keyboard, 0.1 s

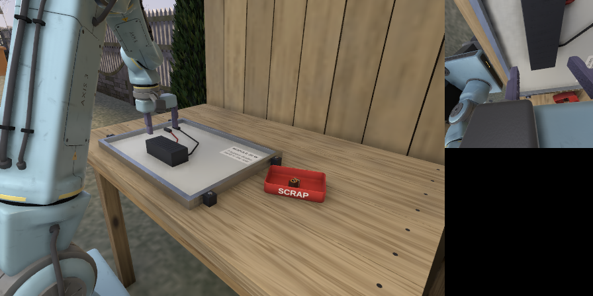R -195 238 671, 0 100 0, 71 0 70, 72. Camera 344, 0 40 92, 100 0 0

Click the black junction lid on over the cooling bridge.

> a1 r10 s13
